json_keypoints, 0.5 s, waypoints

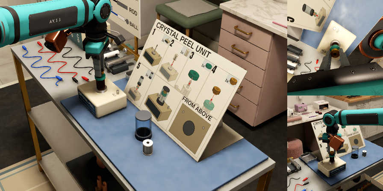R 620 25 149, 1 0 -100, -90 -43 0, 25. Camera -167 -750 820, 65 49 -58, 60 -80 0
{"arm": {"points": [619.1, 25.3, 268.9, 640.1, 34.9, 149.0, 599.5, 15.7, 148.8]}}

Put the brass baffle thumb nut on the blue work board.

{"arm": {"points": [619.5, 24.9, 271.4, 622.9, 34.3, 151.4, 616.2, 15.5, 151.4]}}
